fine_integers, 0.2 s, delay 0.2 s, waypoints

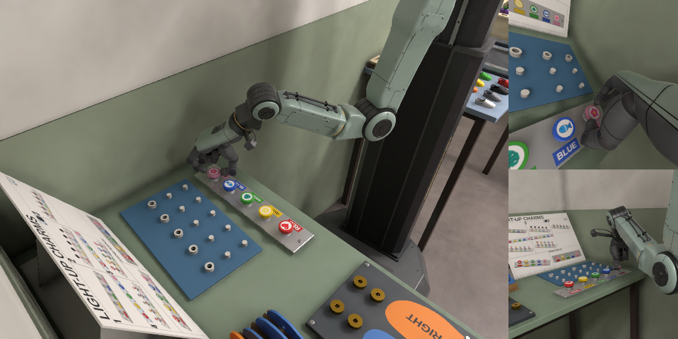R 506 -302 848, 1 -1 -100, 50 -86 2, 21, tips 22 29 127, 23 84 130, 8 53 81, -13 50 71. Camera 1038 282 1535, -58 -48 -65, -65 76 1
50557,-30208,84846,30173,8162,57,2086,2230,2888,12741,2302,8424,13043,804,5344,8065,-1324,5022,7141

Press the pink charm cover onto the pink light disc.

50579,-30333,85762,30202,8168,30,2150,2234,2806,12818,2202,8524,13043,804,5270,8879,-1321,4825,7885
